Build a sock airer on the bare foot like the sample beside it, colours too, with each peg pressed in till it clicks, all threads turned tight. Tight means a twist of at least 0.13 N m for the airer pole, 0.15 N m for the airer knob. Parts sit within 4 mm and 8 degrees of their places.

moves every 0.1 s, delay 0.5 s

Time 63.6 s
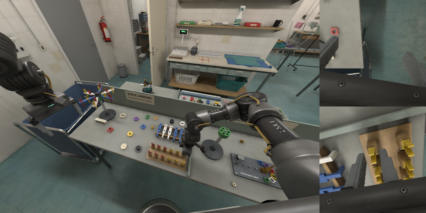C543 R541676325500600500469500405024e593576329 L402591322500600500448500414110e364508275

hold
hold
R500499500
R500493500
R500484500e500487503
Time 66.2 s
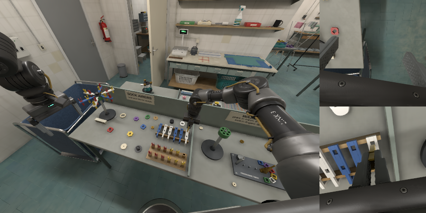C543 R555668371500600500595500469008e587561333 L402591322500600500448500414110e364508275

R500501500
R500503500
R500504500
R500505500
R500505500
R500505499500499500500
R500505498
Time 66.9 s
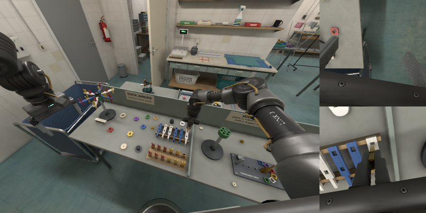C543 R555669370500600500595500469008e587561333 L402591322500600500448500414110e364508275

R499504496
R499504496
R499505497
R500506499
R500505500
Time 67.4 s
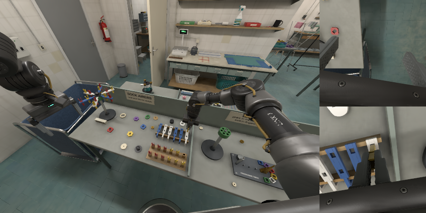C543 R555671370500600500595500470008e586563333 L402591322500600500448500414110e364508275

R500506500
R500507500
R500508500
R500507500
R500508500
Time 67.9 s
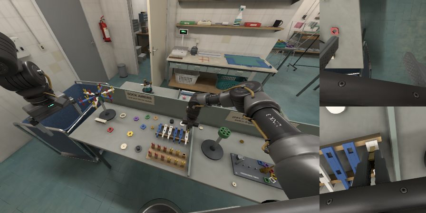C543 R555673369500600500595500470008e586565333 L402591322500600500448500414110e364508275

R500510500
R500511500
R500510500
R500510500
R500509500
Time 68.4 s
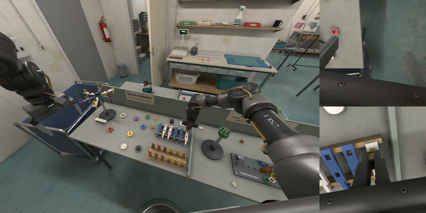C543 R555676370501600500595499470008e585567333 L402591322500600500448500414110e364508276

R500507500
hold
R500505500
hold
hold
